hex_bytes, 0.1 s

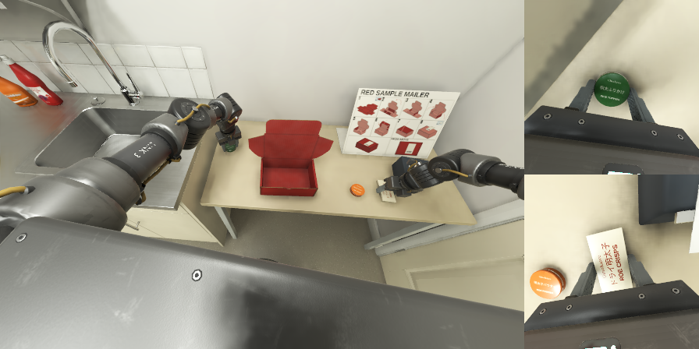R 546 682 354, 3 98 22, 99 0 -14, 56. L -165 683 613, -8 98 15, 88 0 47, 58. Base. Camera 696, 0 84 54, 100 0 0

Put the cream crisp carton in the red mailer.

80080080080080080085B802806800800800800800800800800
